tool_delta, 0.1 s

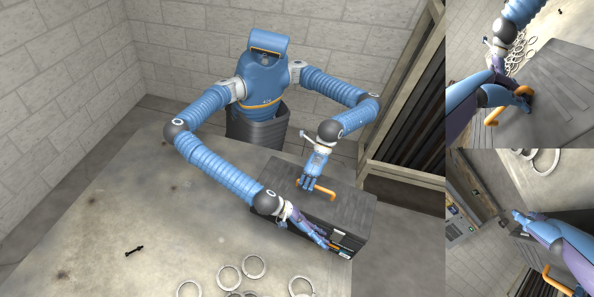R 365 828 442, 95 -29 -12, 27 95 -18, 55, tips 78 101 99, 37 164 107, 6 177 111, -25 167 106. L 323 877 641, 0 100 1, 50 -1 87, 6, tips 14 -30 144, 23 -52 141, 6 -50 141, -10 -63 137. Camera 1086, -1 72 69, 100 1 0

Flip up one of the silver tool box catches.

R503507514501501502501t500500500i500500500r497499501 L499500524501500501494t502491500i499505500m500500500r500500500
